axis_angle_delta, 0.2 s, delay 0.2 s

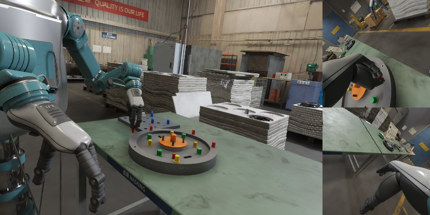R 473 -206 137, 0 0 -100, 100 0 0, 96, tips 15 -12 123, 21 106 124, 4 106 125. L 356 251 101, 0 1 -100, -73 68 1, 3, tips 16 -36 124, 24 -53 125, 7 -56 125. Base. Camera 693 -434 342, -31 93 -21, 94 34 9

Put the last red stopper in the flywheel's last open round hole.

right position: 0.0 0.0 0.0; rotation: 0.98 0.10 0.18 0.1
left position: 3.6 -5.6 -0.7; rotation: -0.12 -0.01 -0.99 4.4; gripper: 0.0; thumb: 0.0 -1.3 -0.5; index: -0.1 0.5 -0.1; middle: 0.0 0.7 -0.3
base: 0.0 0.0 0.0
